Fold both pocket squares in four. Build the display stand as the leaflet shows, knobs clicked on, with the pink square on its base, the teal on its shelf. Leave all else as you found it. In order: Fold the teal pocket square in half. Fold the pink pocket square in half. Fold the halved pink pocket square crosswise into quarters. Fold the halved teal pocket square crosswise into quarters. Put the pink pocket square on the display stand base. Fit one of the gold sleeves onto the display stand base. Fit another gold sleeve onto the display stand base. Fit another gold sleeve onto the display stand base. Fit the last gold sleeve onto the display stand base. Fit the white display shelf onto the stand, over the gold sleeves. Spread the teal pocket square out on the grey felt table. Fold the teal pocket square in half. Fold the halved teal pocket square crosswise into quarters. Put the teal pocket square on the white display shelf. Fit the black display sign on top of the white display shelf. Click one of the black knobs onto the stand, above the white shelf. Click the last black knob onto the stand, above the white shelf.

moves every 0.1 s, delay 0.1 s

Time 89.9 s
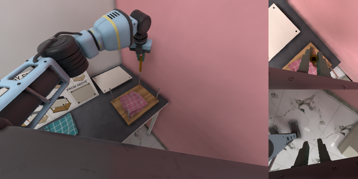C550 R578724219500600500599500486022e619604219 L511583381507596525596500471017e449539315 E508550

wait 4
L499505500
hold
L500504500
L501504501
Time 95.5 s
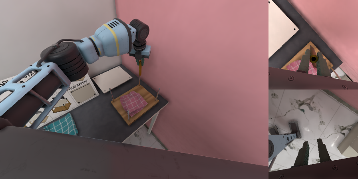C550 R578724219500600500599500486022e619604219 L510591380509597524596499471017e448543315 E508550

L500504500
L500504500500500500500
L500505500
L500504500
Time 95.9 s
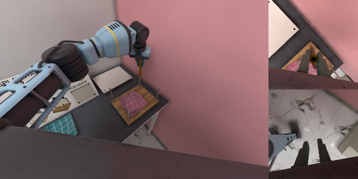C550 R578724219500600500599500486022e619604219 L510593380508597524596499471017e448544315 E508550

L500504500
L500504500
L500505500
L500504500
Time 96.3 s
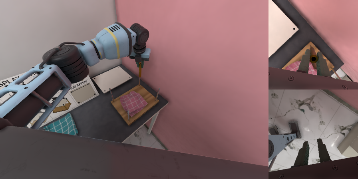C550 R578724219500600500599500486022e619604219 L510595380508597524596499471017e448545315 E508550

L500504500
L500504500
L500504500
L500504499499500500500
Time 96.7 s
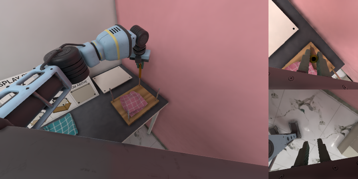C550 R578724219500600500599500486022e619604219 L510596380508597524596499471017e448546315 E508550

L500505499
L500505499
L500504500
L500504500
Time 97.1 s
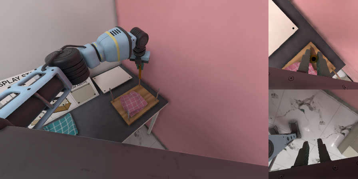C550 R578724219500600500599500486022e619604219 L510598380508597524596499471017e448547315 E508550

L500504500
L500504500500500499500
L500503500
L500503500
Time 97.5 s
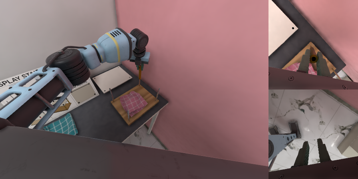C550 R578724219500600500599500486022e619604219 L510600380508597524596499471017e448548315 E508550

L500503500500500500500
L500503500
L500502500
L499502500
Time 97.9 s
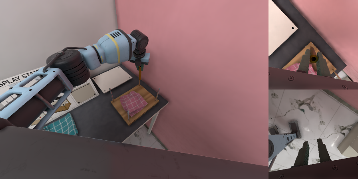C550 R578724219500600500599500486022e619604219 L510601380508597524596499471017e448549315 E508550

L499503500
L500504500500499501500
L500504500
L500502500500500500500
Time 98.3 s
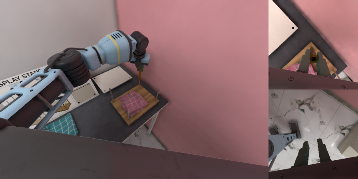C550 R578724219500600500599500486022e619604219 L510602380507597524596500472017e448549315 E508550

L499502500
L499503500
L500504500
L500504500
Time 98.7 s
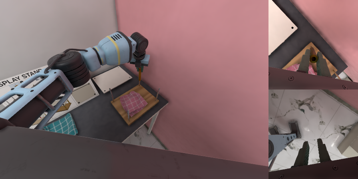C550 R578724219500600500599500486022e619604219 L510603380508597524596499472017e447550315 E508550

L500503500499500499500
hold
L500500500500500499500
hold
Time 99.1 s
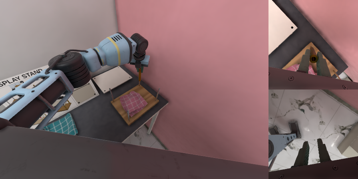C550 R578724219500600500599500486022e619604219 L510604380508597524596499472017e448551315 E508550

L500500500500500500500
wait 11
L500500500499500500500
hold
hold
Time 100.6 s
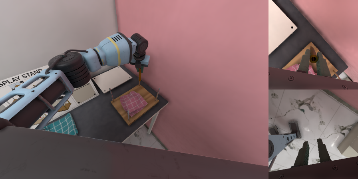C550 R578724219500600500599500486022e619604219 L510604380508597524596499472017e448551315 E508550

L500500500
L500500500500500499500
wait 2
L500506500
L500512500
L500519500
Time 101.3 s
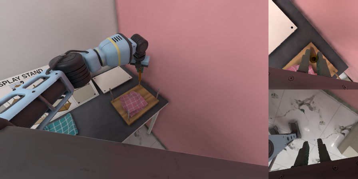C550 R578724219500600500599500486022e619604219 L510606380508597525596499471017e448551315 E508550

L500522500
L500523500
L500521500
L500517500
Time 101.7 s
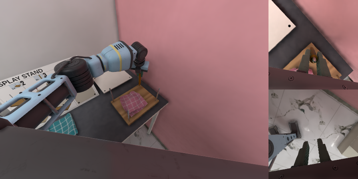C550 R578724219500600500599500486022e619604219 L510615380508597524596499471017e449556314 E508550

L500513500
L500510500
L500507500499500499519
L500504500
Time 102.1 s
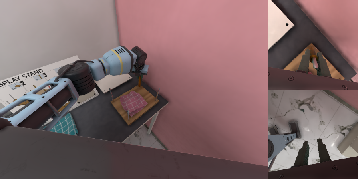C550 R578724219500600500599500486022e619604219 L510620380508597524596499471018e450559313 E508550

hold
L500500500
hold
hold
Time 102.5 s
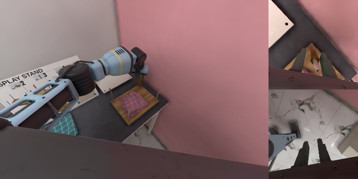C550 R578724219500600500599500486022e619604219 L510621380509597524596498471036e450560313 E508550

hold
L500484500
L500467500
L498452499e491474505
L493450496500499501500e485472505
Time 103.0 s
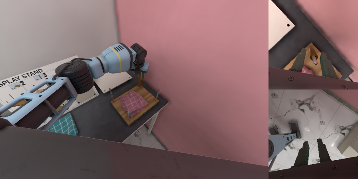C550 R578724219500600500599500486022e619604219 L510614380509597524596498471036e449557314 E508550

L478463491501497501500e467481505
L462484483501495500500e449494503
L451495479501493500500e441499498
L446498477501493500500
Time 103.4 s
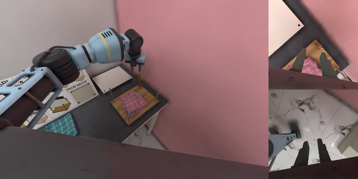C550 R578724218500600500599500486022e619604219 L501598375507596526597499476036e434548316 E508550

L445501475500493501500
L444501474500492501500
L444501475501492500500
L443502475501492500500e446498475
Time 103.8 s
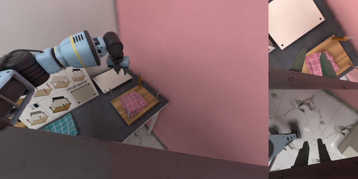C550 R578724219500600500599500486022e619604219 L478598365504596528599500487036e408549311 E508550

L443501475501492501500
L444500475501492501500
L445501475501492501500
L444501475501492501500
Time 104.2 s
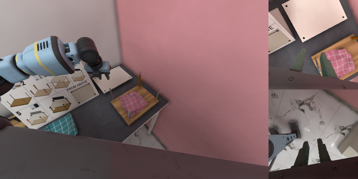C550 R578724219500600500599500486022e619604219 L453598354500595531600501499036e386549299 E508550

L445500475501493500500
L445500475501493500500
L445500475501492501500
L445500475501492501500
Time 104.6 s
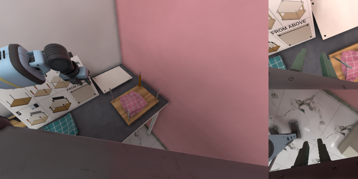C550 R578724219500600500599500486022e619604219 L428598343496594533599501510036e368548279 E508550

L445500476501492501500
L444500476501492501500
L445499476502493500500
L445500475502493500500
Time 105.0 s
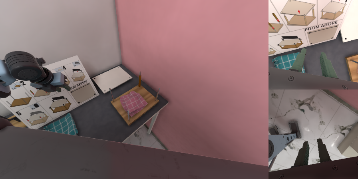C550 R578724219500600500599500486022e619604219 L403598333491594534597502522036e356545256 E508550

L445500475502492501500e493493447
L445500476501492501500e497496450
L445499476501492500500e501495454
L444500475501492501500e503494456
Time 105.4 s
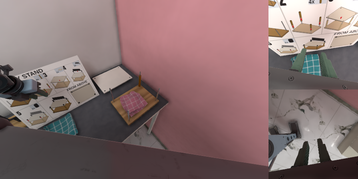C550 R578724219500600500599500486022e619604219 L379598322486593535594501533036e353541232 E508550

L445499476502492501500e505495460
L445499476502492501500e506496465
L444500475501493501500e507497469
L444500475502493501500e507497475
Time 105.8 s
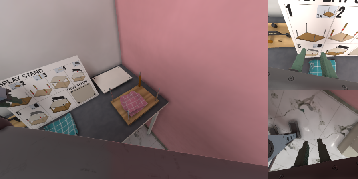C550 R578724219500600500599500486022e619604219 L354598311481592535590501544036e355539214 E508550

L445505476502493501500e507499479
L446508476501494500500e505501485
L448515476500496500500e503504490
L449521478501498501500e501505495
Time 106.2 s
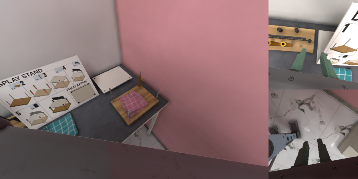C550 R578724218500600500599500486022e619604219 L330600299478591535585500553036e358538205 E508550

L458523481e500506500
L468519485500499501500e499506502
L481511491
hold
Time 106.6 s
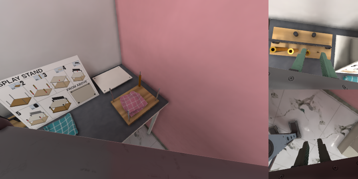C550 R578724218500600500599500486022e619604219 L311609291477591535584500554036e358541204 E508550

L500501500
hold
hold
L500505500
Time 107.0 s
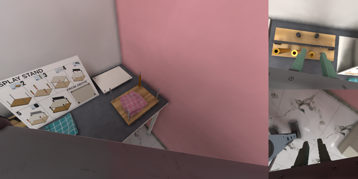C550 R578724219500600500599500486022e619604219 L310610290476591535584501555036e358541204 E508550

L500512500
L500519500
L500525500
L500524500
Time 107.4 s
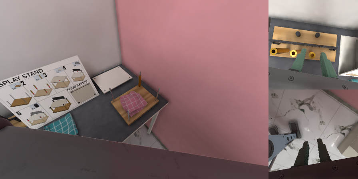C550 R578724219500600500599500486022e619604219 L309615290476591535584501555036e357542205 E508550

L500518500
L500510500
hold
L500501499
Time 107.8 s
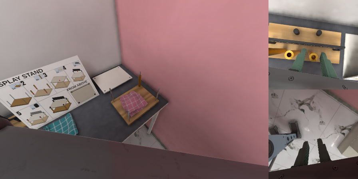C550 R578724219500600500599500486022e619604219 L309623291476591535584501555036e357543208 E508550

L500500499500500500464
hold
hold
hold
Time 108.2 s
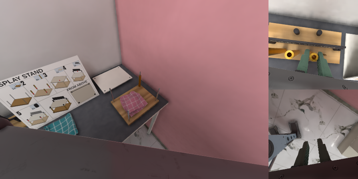C550 R578724219500600500599500486022e619604219 L309623290476590535584501555017e357543208 E508550

hold
hold
L500485500e502500495
L502469501e503497491
L513459506500502499500
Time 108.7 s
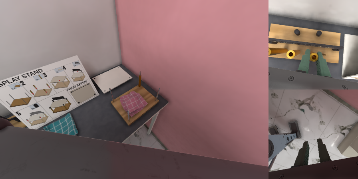C550 R578724218500600500599500486022e619603218 L310618290476591535584501555017e357543206 E508550

L526457511500504499500
L539465517500505500500
L548473521500507500500e501495498
L551477522500507500500e499498503
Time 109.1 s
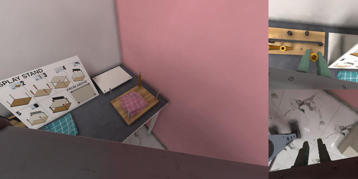C550 R578724219500600500599500486022e619604219 L323602296479591537587501550017e358539203 E508550

L552477522500507500500e498498506
L553478522500508499500e497498509
L552478522500508499500e495499515
L552477522500507500500e494499520
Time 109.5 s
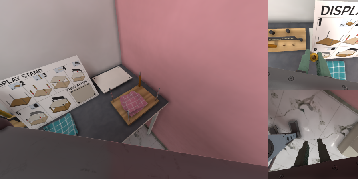C550 R578724218500600500599500486022e619604219 L346592305483591539592500539017e358537205 E508550

L552477522500507500500e493501524
L553478521500508499500e493503530
L552478521500508499500e493503534
L554482519500507500500e494504538
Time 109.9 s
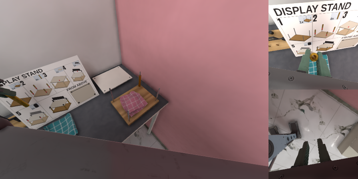C550 R578724219500600500599500486022e619604219 L369581315487591541596500529017e355538216 E508550

L556486518500507500500
L557491515500507500500
L559496513500506500500
L560499512500506499500
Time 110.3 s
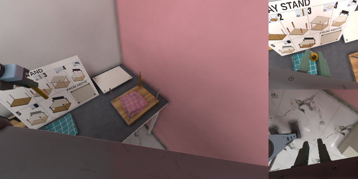C550 R578724219500600500599500486022e619604219 L394576322491590542598501519017e353540235 E508550

L559500511499506499500
L559501510499506500500
L560501510500506500500
L560501510500506500500e527504559
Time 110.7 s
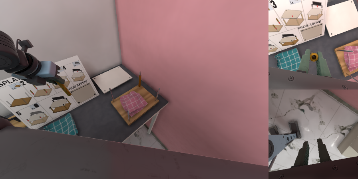C550 R578724219500600500599500486022e619604219 L420576327495591542599501510017e358543260 E508550

L560500510500506499500e533501557
L559500510500506499500e538502553
L559501510500506500500e543503551
L560500511501506500500e547501546
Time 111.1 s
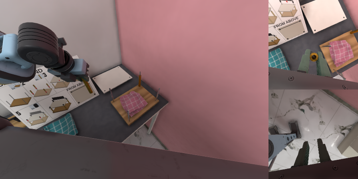C550 R578724219500600500599500486022e619604219 L447576331499591542600500501017e372544285 E508550

L560501511500506500500e549501541
L560500510500506499500e550499535
L560501510500506499500
L559499510501506500500
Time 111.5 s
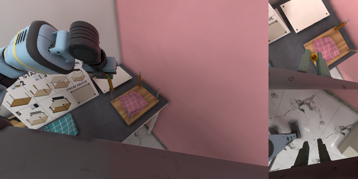C550 R578724218500600500599500486022e619604219 L473576336503591542600500493017e394545304 E508550

L559500510501506500500
L560500510500506499500
L560500511500506499500e553495512
L560500511501506500500e553494508
